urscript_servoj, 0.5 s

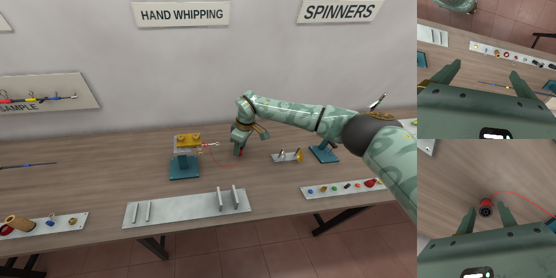R joints 87 31 -90 74 -128 96 149, 585 -200 36, 0 0 -100, -72 69 0, 50. L joints 150 86 -117 116 157 -139 85, 374 431 283, 0 0 -100, 0 100 0, 110. Torso joints 267. Base. Head -8 45. Camera 176 -11 524, 70 -10 -71, -14 -99 0
servoj([1.5224, 0.5334, -1.5779, 1.2865, -2.2353, 1.6756, 2.5930]) # right
rq_move(140) # right
servoj([2.6212, 1.4929, -2.0445, 2.0315, 2.7335, -2.4230, 1.4887]) # left
rq_move(0) # left
set_torso([0.267])
set_base([0.000, 0.000, 0.0000])
set_head([-0.1409, 0.7862])

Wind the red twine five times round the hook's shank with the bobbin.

servoj([1.5164, 0.5352, -1.5791, 1.2841, -2.2347, 1.6657, 2.5831]) # right
rq_move(219) # right
servoj([2.6208, 1.4917, -2.0445, 2.0310, 2.7333, -2.4222, 1.4885]) # left
